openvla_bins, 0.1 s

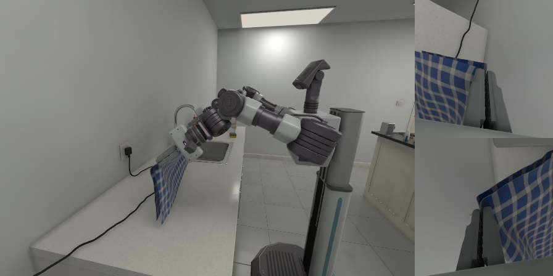R -122 -76 1166, -83 54 13, 56 82 15, 2. L -157 82 574, -82 58 3, -58 -82 1, 3. Camera 1387, 1 -97 -26

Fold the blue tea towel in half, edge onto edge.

128 128 128 128 128 128 0 128 128 128 128 128 128 12
